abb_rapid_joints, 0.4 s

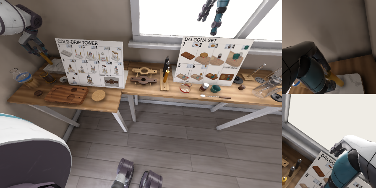R joints 117 38 -61 103 68 -88 40, 781 -78 382, -1 1 -100, 94 34 0, 119, tips 21 -14 152, 30 130 154, 6 130 155. L joints -27 108 31 58 78 -83 113, 561 962 129, 0 0 -100, 61 -79 0, 17, tips 22 -32 154, 23 -84 155, 8 -54 92. Torso joints 379. Base. Camera 220 25 556, 52 19 -83, 35 -94 0
T_ROB_R: MoveAbsJ [117.0,38.0,-61.3,103.0,68.0,-88.0,39.7], vmax, fine, tool0;
T_ROB_R: g_MoveTo 119.0;
T_ROB_R: Set_thumb [21.3,-13.6,151.9];
T_ROB_R: Set_index [29.9,129.6,153.6];
T_ROB_R: Set_middle [5.8,130.3,154.5];
T_ROB_L: MoveAbsJ [-27.3,107.8,30.6,58.1,78.5,-83.3,112.9], vmax, fine, tool0;
T_ROB_L: g_MoveTo 17.0;
T_ROB_L: Set_thumb [21.9,-31.7,153.6];
T_ROB_L: Set_index [23.1,-84.1,155.1];
T_ROB_L: Set_middle [8.3,-54.1,92.5];
Set_torso [379.4];
Set_base [0.0,0.0,0.0];

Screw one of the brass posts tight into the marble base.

T_ROB_R: Set_thumb [21.2,-13.5,151.9];
T_ROB_R: Set_index [30.0,129.5,153.6];
T_ROB_R: Set_middle [5.7,130.2,154.5];
T_ROB_L: MoveAbsJ [-27.3,107.9,30.6,58.0,78.5,-83.4,112.9], vmax, fine, tool0;
T_ROB_L: g_MoveTo 0.0;
T_ROB_L: Set_thumb [21.7,-40.8,152.6];
T_ROB_L: Set_index [23.7,-74.6,154.2];
T_ROB_L: Set_middle [8.3,-54.1,92.8];
